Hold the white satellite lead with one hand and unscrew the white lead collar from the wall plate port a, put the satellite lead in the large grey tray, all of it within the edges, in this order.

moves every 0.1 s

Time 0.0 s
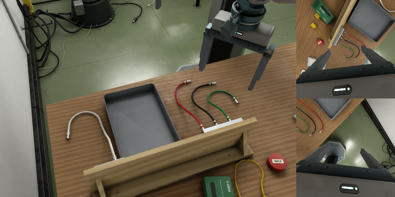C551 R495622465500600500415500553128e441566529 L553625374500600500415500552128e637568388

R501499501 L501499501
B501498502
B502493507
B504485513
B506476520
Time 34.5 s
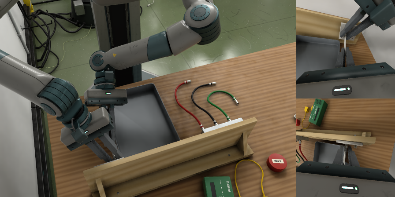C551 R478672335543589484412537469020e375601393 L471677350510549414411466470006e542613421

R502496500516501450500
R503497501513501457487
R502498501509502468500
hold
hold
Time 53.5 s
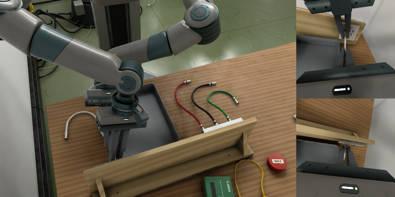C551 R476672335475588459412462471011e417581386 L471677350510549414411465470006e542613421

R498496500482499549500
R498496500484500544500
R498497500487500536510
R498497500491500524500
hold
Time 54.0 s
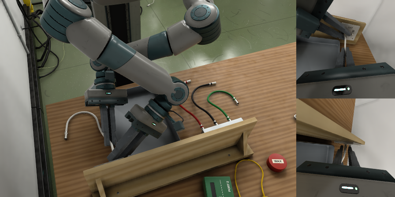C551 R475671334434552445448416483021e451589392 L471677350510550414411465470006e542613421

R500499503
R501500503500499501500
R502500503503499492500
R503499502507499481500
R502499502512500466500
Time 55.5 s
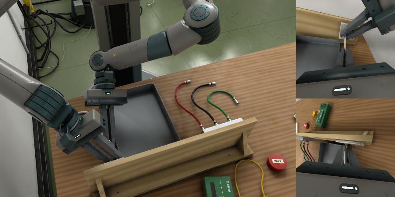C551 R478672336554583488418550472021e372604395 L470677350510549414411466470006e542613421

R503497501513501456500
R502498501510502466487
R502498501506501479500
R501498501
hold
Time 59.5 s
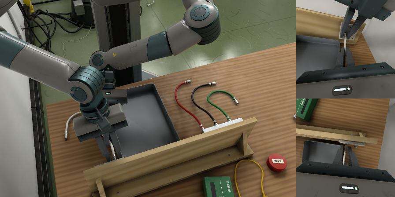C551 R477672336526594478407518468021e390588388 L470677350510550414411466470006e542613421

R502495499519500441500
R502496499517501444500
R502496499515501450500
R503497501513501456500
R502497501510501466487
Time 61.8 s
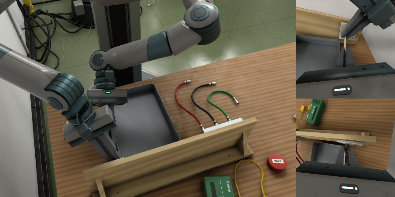C551 R477672336536591479409529469011e381593391 L471677351510549414411465470006e542613421

R499499503 L500499504
R499499504 L499499504
R500499504
hold
hold
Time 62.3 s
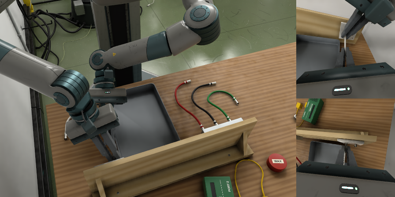C551 R477673336533592478408525469011e382591391 L470677351510549414411465470006e542613421

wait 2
R500499504 L500499504
R499499506 L499499506
R497499511 L498499511
R496498513500500501524 L497498513
R497498511 L497498511
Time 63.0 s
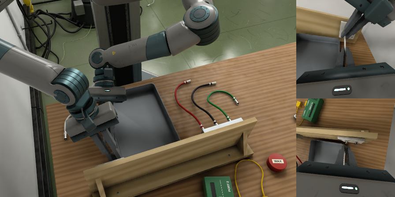C551 R476673339533592478408525469025e380591391 L470677354510549414411465470006e542614421

R498498507
L500499504
R499497503500500499507
R495485505501500498500
R488470507501500496509 L500497501
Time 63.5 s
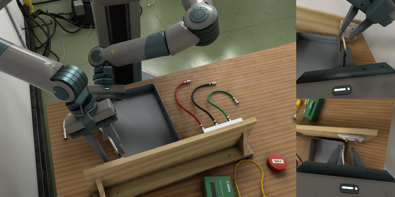C551 R475672340533592478408525469042e378591392 L469677355510549414411465469006e541614421

R481456506502500494500 L500487501503501501500e503488498
R475448501502500494504 L499474502505501502500e508478497
R471447487501499498500 L499460502508501503500e511467496
R469449472499499503503 L500451502510501504500e515463497
R469456462498500506500 L500444501512502505500e517458498
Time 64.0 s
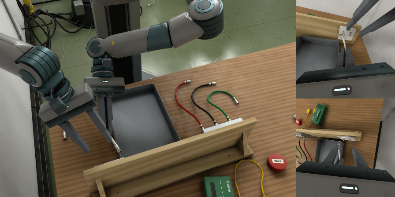C551 R465654338537591479410530469058e368584396 L469667356508556417412465468006e544606420

R472462460498500507500 L499439501513502506500e516455499
R475469464498500506500e512485496 L498435502514502506500e515454501
R479474469498500505500e509490498 L499434504514502506500e514456502
R486482480e510489497 L501435505514503506500e516459503
R493490490499500502503e508495497 L507442507513502506500e519463506
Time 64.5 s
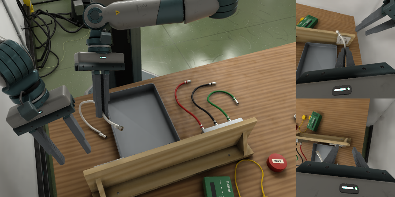C551 R456642324531592477408523468058e371578396 L468643356501570429414465464006e550588420

R498496497 L521455511510501504500e525473508
L535468516506498503500e535481511
L548482521503496501500
L555491523501495500500
L554496523501495500500
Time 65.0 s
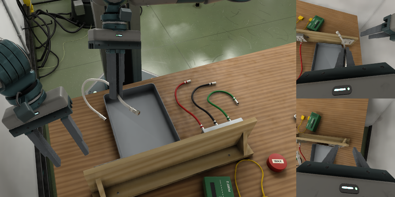C551 R455641322530593477408522468061e372577395 L479631361499576436415465460006e564580424

L550499521500496500500
L542500518500497500500e535501516
L534500515500497500500
L523499510
L512499506
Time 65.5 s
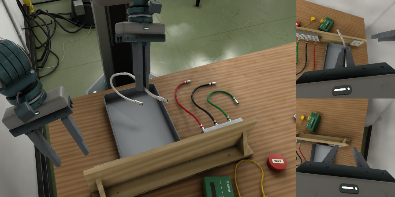C551 R455641323530593477408522468061e371577395 L497631368502576436418465456006e578580430

hold
hold
hold
hold
hold
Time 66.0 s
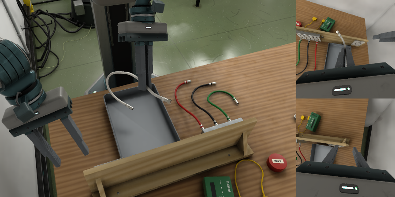C551 R455641322530593477408522468061e371577395 L498631368503577436418465455006e579580431

hold
hold
hold
hold
hold
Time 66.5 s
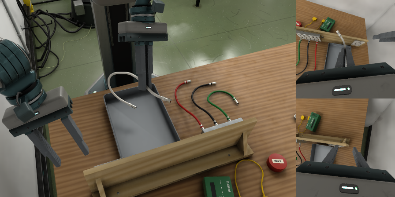C551 R455641323530593477408522468061e371577395 L498631368503577436418465455006e579580431

hold
hold
hold
hold
hold
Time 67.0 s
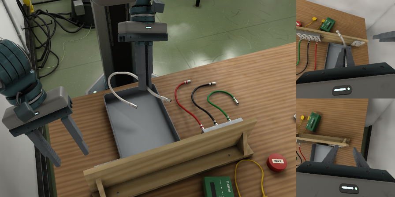C551 R455641323530593477408522468061e371577395 L498631368503577436418465455006e579580431

hold
L500510501
L500521500500501500500
L500534500
L500541499500502500500e502527499
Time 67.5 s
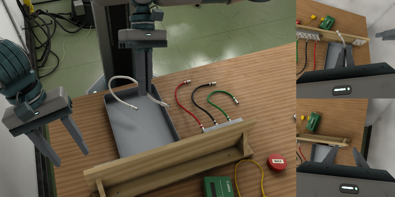C551 R455641323530593477408522468061e371577396 L498638368502577436417465455006e579584430

L502547500e503531499
Re504500498 L504552501500502499500e504533501
L509555503500502499500e507535504
L513556505501503498500
L517556507501503498500
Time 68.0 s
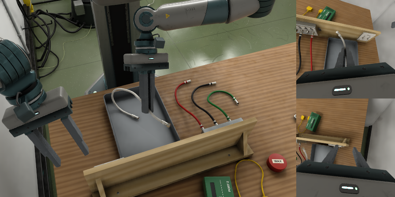C551 R455641322530593477408522468061e371577396 L501659368502577436416467458006e581596431

L519555508501504497500
L518553507501503498500e512532511
L515549507501503498500e508527509
L512542505
L508535504
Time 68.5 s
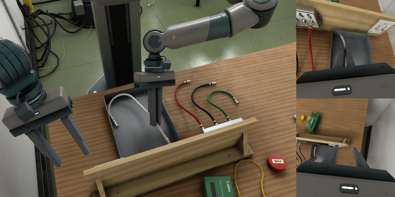C551 R455641323530593477408522468061e371577396 L507679370502578437413470461006e585608435

L505528503
L503523503
L502515502
hold
L501503501
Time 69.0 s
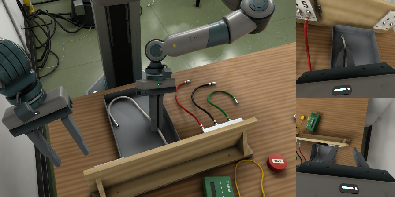C551 R455641323530593477408522468061e371577396 L508686370501578437413470461006e586614437

L501500501
hold
hold
L501499501500500500514
hold
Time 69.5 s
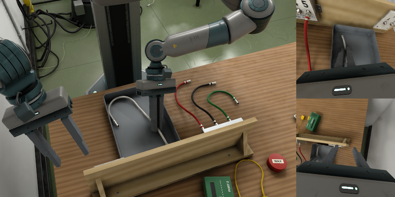C551 R455641323530593477408522468061e371577396 L508686370501578437413470461008e586615437

hold
hold
L500497501
L500486503e501489498
L500472505e502480497
L500458506e504472497
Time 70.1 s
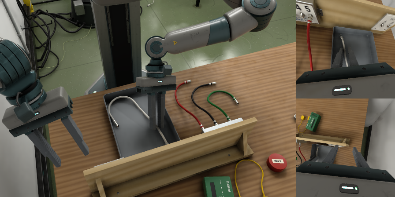C551 R455641322530593477408522468061e371577396 L508682371501578437413470461020e586612436

L500449507e504467497
L501440506e503461497
L500436505500500500540
L501439504
L500445503
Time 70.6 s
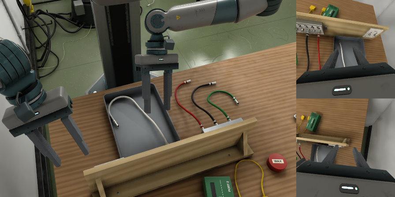C551 R455641323530593477408522468061e371577396 L508659372501578437413470461060e588598436

L500454503e500469500
L500462502
L501475502
hold
L501494501
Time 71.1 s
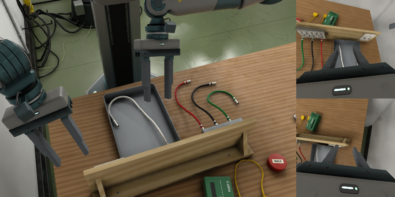C551 R455641323530593477408522468061e371576395 L508648373502578437413470461060e589588436

hold
hold
hold
hold
hold
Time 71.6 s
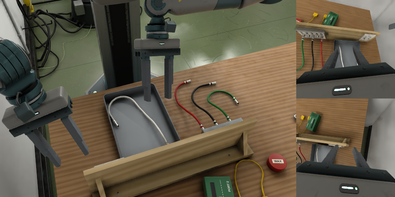C551 R455641323530593477408522468061e371576395 L508647373502578437413470461060e589588436

hold
hold
hold
hold
hold
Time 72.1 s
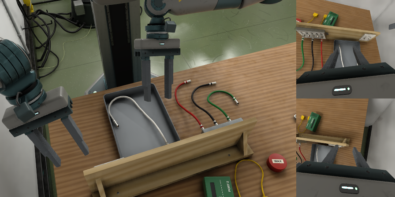C551 R455641323530593477408522468061e371576395 L508647373502578437413470461060e589588436

done
